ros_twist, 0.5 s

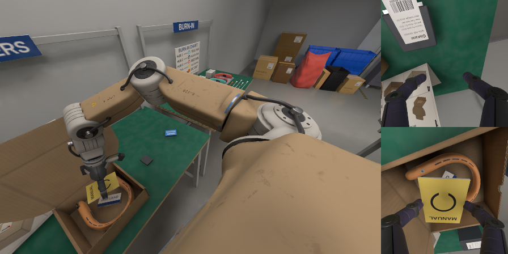R 459 -56 130, 7 24 -97, -94 35 1, 70, tips 0 -46 146, 0 41 146. L 483 362 225, 34 6 -94, 14 98 11, 67, tips 0 42 146, 0 -42 147. Base. Head -57 42. Camera 65 -68 631, 40 -62 -68, -83 -55 0

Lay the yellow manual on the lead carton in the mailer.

right_twist: {linear: {x: 0.005, y: 0.032, z: -0.010}, angular: {x: -0.02, y: -0.01, z: 0.15}}
right_gripper: {position: 0.055}
right_thumb: {thumb_x: 0.000, thumb_y: 0.000, thumb_z: 0.000}
right_index: {index_x: 0.000, index_y: 0.000, index_z: 0.000}
left_twist: {linear: {x: 0.000, y: 0.000, z: 0.000}, angular: {x: 0.00, y: 0.00, z: 0.00}}
left_gripper: {position: 0.067}
left_thumb: {thumb_x: 0.000, thumb_y: 0.000, thumb_z: 0.000}
left_index: {index_x: 0.000, index_y: 0.000, index_z: 0.000}
cmd_vel: {linear: {x: 0.000, y: 0.000}, angular: {z: 0.000}}
head: {pan: 0.00, tilt: 0.00}
